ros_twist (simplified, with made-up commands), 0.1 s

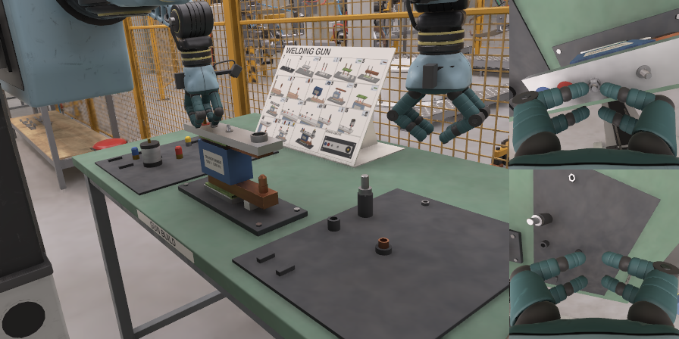R 461 -384 165, 0 0 -100, 32 -95 0, 18, tips 19 -17 109, 19 17 109, -19 17 109, -19 -17 109. L 315 62 148, 0 0 -100, -27 -96 0, 12, tips 19 14 109, 19 -14 109, -19 -14 109, -19 13 108. Base. Camera -129 -778 381, 52 79 -33, 81 -58 -9

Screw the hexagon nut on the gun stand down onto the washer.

right_twist: {linear: {x: 0.000, y: 0.000, z: 0.000}, angular: {x: 0.00, y: 0.00, z: 0.00}}
right_gripper: {position: 0.018}
right_thumb: {thumb_x: 0.000, thumb_y: 0.000, thumb_z: 0.000}
right_index: {index_x: 0.000, index_y: 0.000, index_z: 0.000}
right_middle: {middle_x: 0.000, middle_y: 0.000, middle_z: 0.000}
right_ring: {ring_x: 0.000, ring_y: 0.000, ring_z: 0.000}
left_twist: {linear: {x: 0.017, y: -0.034, z: -0.002}, angular: {x: 0.01, y: 0.01, z: 2.23}}
left_gripper: {position: 0.012}
left_thumb: {thumb_x: 0.000, thumb_y: 0.000, thumb_z: 0.000}
left_index: {index_x: 0.000, index_y: 0.000, index_z: 0.000}
left_middle: {middle_x: 0.000, middle_y: 0.000, middle_z: 0.000}
left_ring: {ring_x: 0.000, ring_y: 0.000, ring_z: 0.000}
cmd_vel: {linear: {x: 0.000, y: 0.000}, angular: {z: 0.00}}
